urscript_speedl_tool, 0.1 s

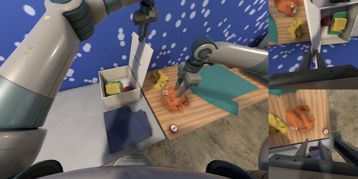R 259 414 339, 0 100 0, 0 0 -100, 44. L 52 233 657, -5 92 38, -94 9 -33, 21. Base. Head 0 49. Camera 692, 0 75 66, 100 0 0

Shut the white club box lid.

speedl(in_tool([0.000, 0.000, 0.000, 0.00, 0.00, 0.00]), a=5) # right
rq_move(167) # right
speedl(in_tool([-0.001, 0.020, -0.003, 0.02, 0.02, -0.01]), a=5) # left
rq_move(215) # left
set_base([0.000, 0.000, 0.00])
set_head([0.00, 0.00])
